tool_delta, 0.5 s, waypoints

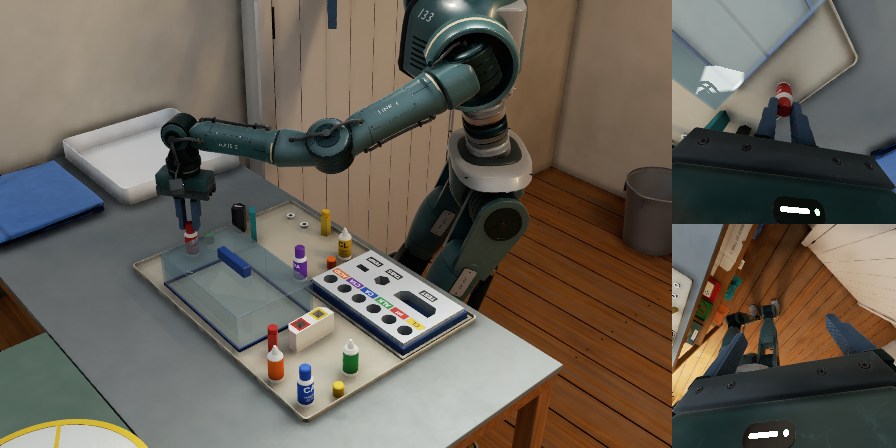R -8 636 2004, 0 100 0, -3 0 100, 110. L -301 902 1457, 0 100 -1, -97 0 23, 19. Base. Camera 985, 0 53 85, 100 0 0

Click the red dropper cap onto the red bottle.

R499500499 L500500494500498500481 B500500500
